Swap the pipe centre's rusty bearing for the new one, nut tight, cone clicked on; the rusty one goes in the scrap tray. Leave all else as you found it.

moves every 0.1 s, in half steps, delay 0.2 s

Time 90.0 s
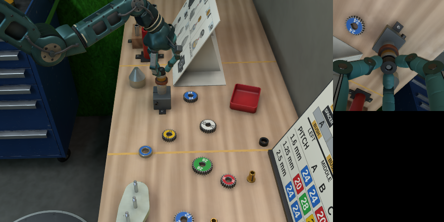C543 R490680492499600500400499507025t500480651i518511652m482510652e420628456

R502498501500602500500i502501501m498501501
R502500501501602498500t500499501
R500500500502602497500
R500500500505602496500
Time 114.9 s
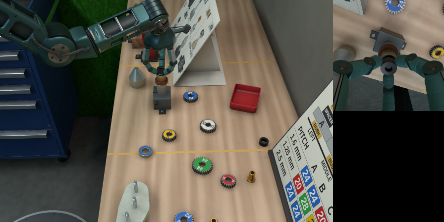C543 R490678492500600500487500401023t500480653i518510653m482510653e428626448

R501500498500418500500t500509495i487493492m515492492
R501498498502400501500t500511495i485492492m516491492
R500498500503396499500t500510495
R500496500501398496500t500511494i485492492m515491491
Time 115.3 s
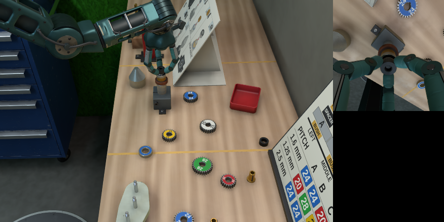C543 R490679492500600499538499407020t500482652i516509652m484509652e436618450

R500496500501398491500t500513494i484491491m517490490
R500496500501398488500t500514493i483490490
R500496500502396487500m518490490
R500496500499396484500
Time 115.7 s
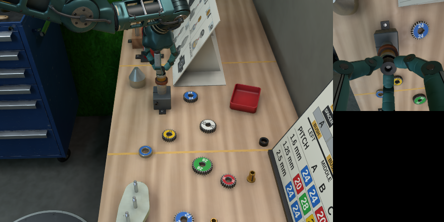C543 R490679492505600502591496459019t500482652i516509652m484509652e445603456

R500496500496396485500
R500496500493398485500t500511495i485491492m515491492
R502496501491398489500t500512494i483490490m517490490
R502494501488398492500t500513494i482490490m518490490
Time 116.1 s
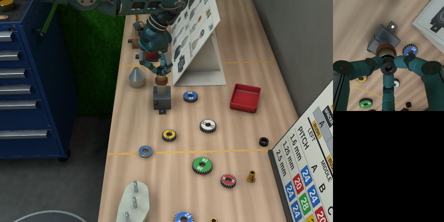C543 R490679492512599507593487533020t500482651i516509652m484509652e445598463

R502496501485398497500
R503496502484400501500
R503496502486398503500
R503496502488398504500
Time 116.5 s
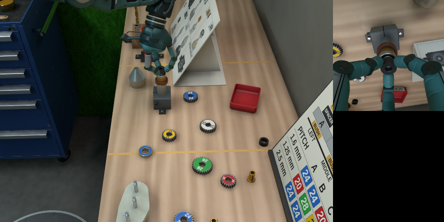C543 R490679492508599506544491589019t500482651i516509652m484509652e442596469

R502494501489398505500
R502496501491398506500
R502496501492398504500
R502496501496398502500
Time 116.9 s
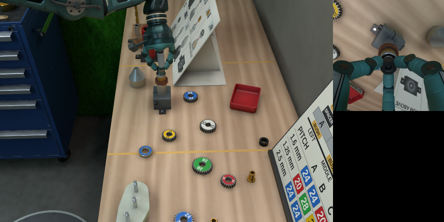C543 R490678492501600501470499595019t500482652i516509652m485509652e433610468

R500496500500396500500
R500496500501396498500
R500496500501398498500
R500494500500398500500
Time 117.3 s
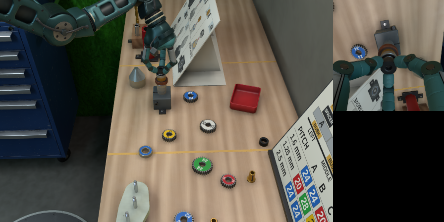C543 R490678492499600500412499548019t500482652i516509652m485509652e423624460

R500494500501404498500
R500494500501440498500
R500496500501478498500
Rt500511495i485491492m515491492
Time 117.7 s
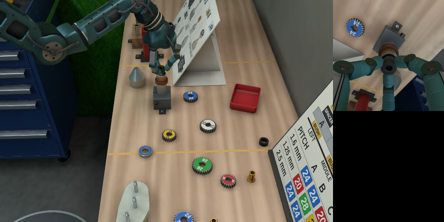C543 R490677492500600500401500487019t500482652i516509652m485509652e419630453

Rt500509496i488492494m512493494
hold
Rt500510495i486491492m514492492
R500498500t500513494i483489490m517490490
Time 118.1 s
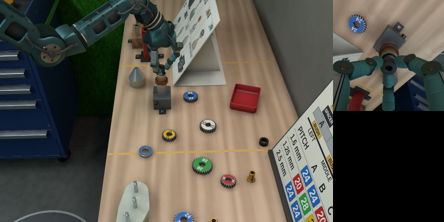C543 R490677492500600500401500485020t500482652i516509652m484509652e419630453

R500488500t500509496i488492493m512493493
R496472495i488492493
R490458486i488492494
R475460463499502502500i488492494
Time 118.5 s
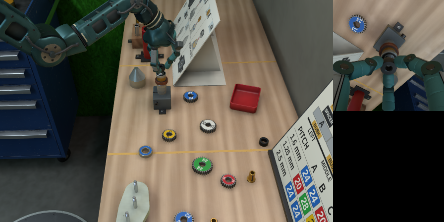C543 R490675492500600500401500485020t500482652i516509652m484509652e419630453

R455476435499504502500
R443494417500504500500t500510495i487491493m513492493
R439504412500504500500t500511495i485490492m515491492
R439516412499506502500t500513494i484489490m517490491
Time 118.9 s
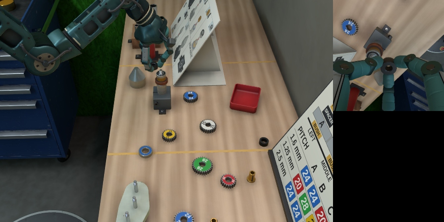C543 R482669480501600500401501487020t500482652i516509652m484509652e411636446

R442532416499506502500i483489490m518489490
R448550425499504502500i483489490m518489490
R455568435499504502500i483489490m517490490
R466584450t500509496i489492494m512493494
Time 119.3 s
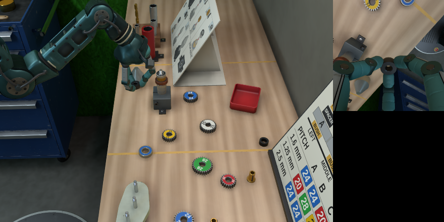C543 R469676462500600500400500491019t500482652i516509652m484509652e396643434

R477598467i489492494
R486604481t500510495i488491493m513492493
R494602491t500511495i486490492m515491492
R498588496t500513493i484489490m517490490
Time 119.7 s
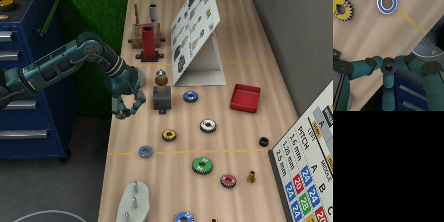C543 R464696454499600500400499492020t500482652i516509652m484509652e385646428

R500566500i483489490m517489490
R500542500i483489490
R500524500i483489490
R500514500t500511495i486490492m515491492
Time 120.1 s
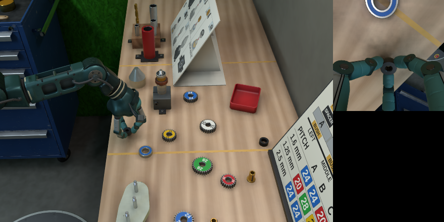C543 R463711453499600500400499492019t500482651i516509652m484509652e385646428

Rt500509497i489492494m512493494
Ri489492494
R500500500500502500500t500509496i489492494
Ri489492494
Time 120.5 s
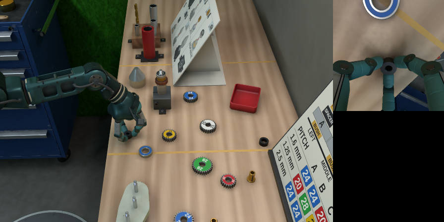C543 R463713453500600500400500492020t500482652i516509652m484509652e385646428

Ri489492494
Rt500505498i494496497m506496497
Rt500500501i499500500m501500500
Rt500499500i501500500m499500500
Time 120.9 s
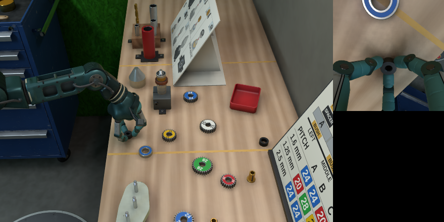C543 R463713453500600500400500493020t500482652i516509652m484509652e385646428

Rt500498500i501501500m499501500
R500494500t500498499i502501499m498501499
R500482500t500497500i502501500m498501500
R500462500t500492500i507504500m492504500
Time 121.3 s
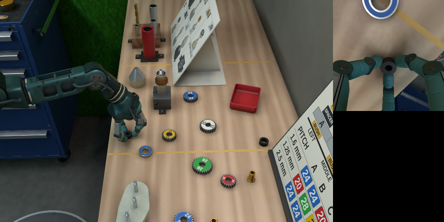C543 R463712453500600500400500493024t500479652i518510652m482510652e385646428

R500438500t500492500i507504500
R501418503t500494500
R504406505i503502500m497502500
R508402510500502500500
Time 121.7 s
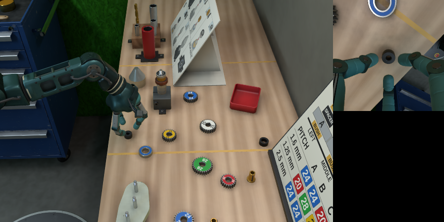C543 R463700453500600500400500493040t500471652i524514652m476514652e384646428

R514402519500504500500
R520412531499504502500
R531422543499506502500
R541438557500508500500
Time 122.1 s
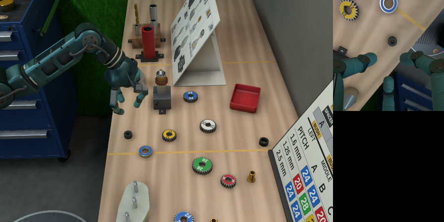C543 R466679457500600500400500495042t500471652i525515652m474515652e392645431

R547456569500510500500
R551476574500512500500
R553490578500512500500
R553498578500510500500
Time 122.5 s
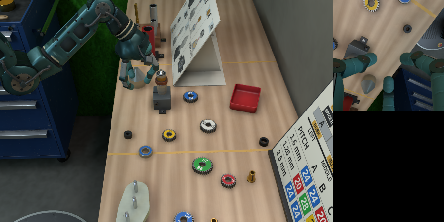C543 R476669471500600500400500502042t500471652i525515652m474515652e406639442

R554500576500510500500
R548510567500510500500
R537526555501508498500
R522542535501506498500
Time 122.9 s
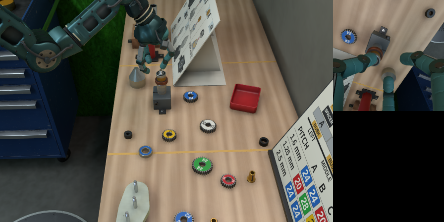C543 R487670487499600499401499510042t500471652i525515652m474515652e418630453

R509552516
R502548504
R499538497
R499524497
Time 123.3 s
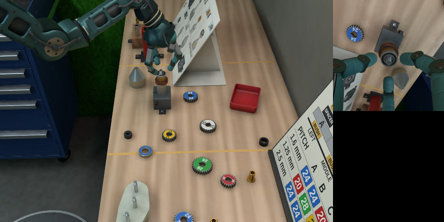C543 R490680492500600499401500513042t500471652i525515652m474515652e420628456

hold
R500502500
hold
R500500500
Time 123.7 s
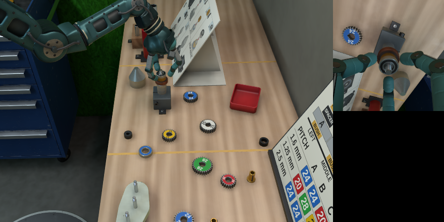C543 R490683492500600500401500513042t500471652i525515652m474515652e419629456

Rt500505500i497498500m504498500
hold
Rm504498500
Rt500505500i497498500m504498500
Rt500505500i497498500m504498500
Ri497498500m504498500
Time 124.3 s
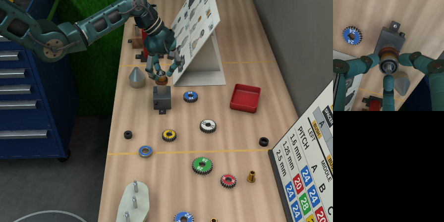C543 R490683492500600500401500513034t500475652i522513652m478513652e419629456

Rt500499500i497498500m504498500
Rt500505498i495497498m505497498
Rt500515493i483490491m518490490
Rt500525487i473484482m528484481
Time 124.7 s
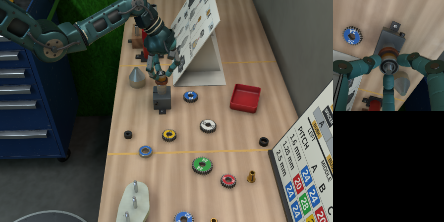C543 R490683492500600500401500513029t500477653i521512652m481511653e419629456

R500496500t500527485i469482479m531482478
R500486500i470483480
R500478500t500525486
R500472500
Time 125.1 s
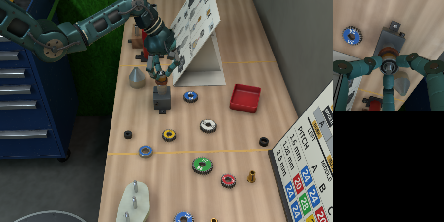C543 R490683492500600499401500513024t500480652i519511651m483510652e419629456

R498472499
R498478499
R500486500
hold
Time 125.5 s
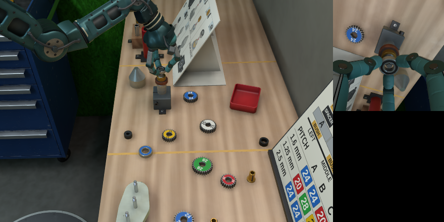C543 R490677492500600500401500513024t500480652i519511651m483510652e420628456

hold
hold
hold
R498486499
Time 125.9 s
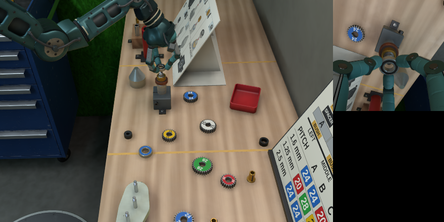C543 R490676492500600499401500513024t500480652i519511651m483510652e420628456

R495474497
R476468486
R451468473
R427480462
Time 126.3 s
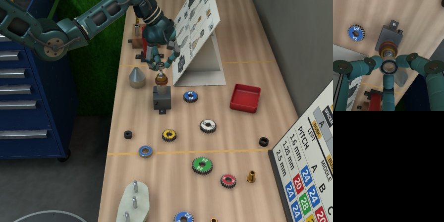C543 R489673491500600500401500513024t500480652i519511651m483510652e419629455

R414496452
R414522452
R425546458
R449572472
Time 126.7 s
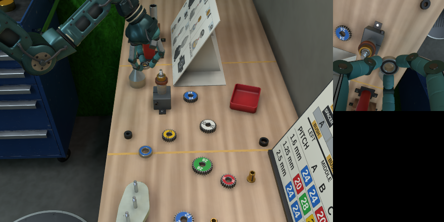C543 R474670483501600500401501513024t500480652i519511651m483510652e405638447

R474592485
R492602494
R498604499
R500600500
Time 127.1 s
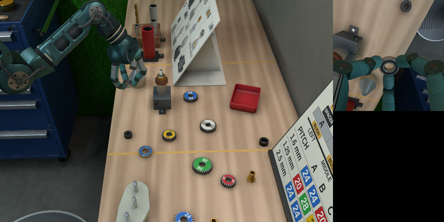C543 R464686478500600499401500513024t500480652i519511651m483510652e396643440

R500590500
R500570500
R500548500
R500530500
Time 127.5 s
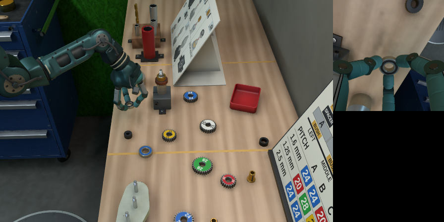C543 R464707478500600499401500513024t500480652i519511651m483510652e395643439

R500518500
R500508500
hold
hold
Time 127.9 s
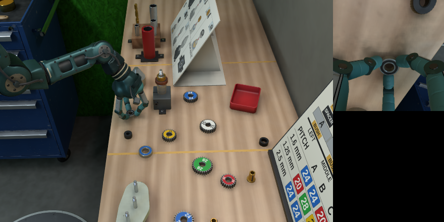C543 R464713478500600499401500513024t500480651i519511651m483510651e396643440

Rt500513494i484490492m516490491
Rt500499500i499500500m501500500
Ri501500500m499500500
R500500500t500499500i501501500m499501500
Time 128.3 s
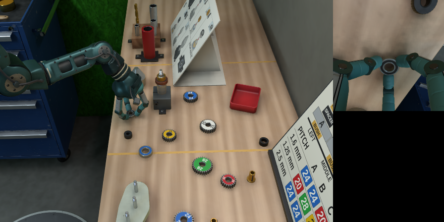C543 R464713478500600500401500513026t500479652i519511652m482510652e396643440

R500490500t500499500i501501500m498501500
R500474500t500498500i502501500m498501500
R500448500t500493500i505503500m494503500
R498424499
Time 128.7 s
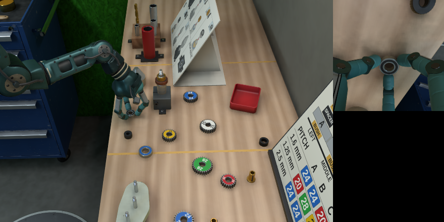C543 R464710478500600500401500513030t500477652i521512652m480512652e395643439

R500406500i503502500
R500398500
R503396502
R508398506
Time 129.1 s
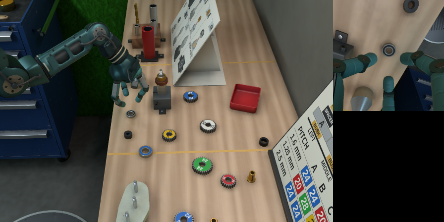C543 R464691477501600500401501513042t500471652i526515652m475515652e395643439

R529408515
R548426526
R567454537
R580480543
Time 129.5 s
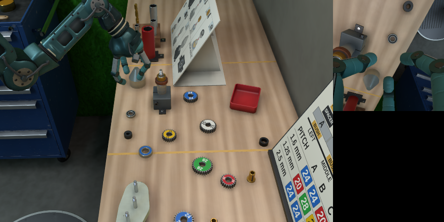C543 R469672481500600500401500513042t500471652i526515652m475515652e404639446

R585498546
R577510544
R553530529
R527548514
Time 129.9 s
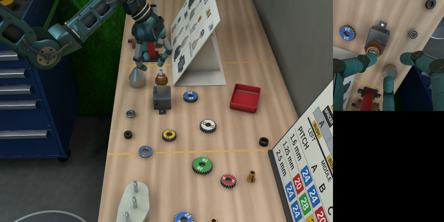C543 R486670490499600499401499513042t500471652i525515652m475515652e418630455

R509558504
R502556501
R500548500
R500534500
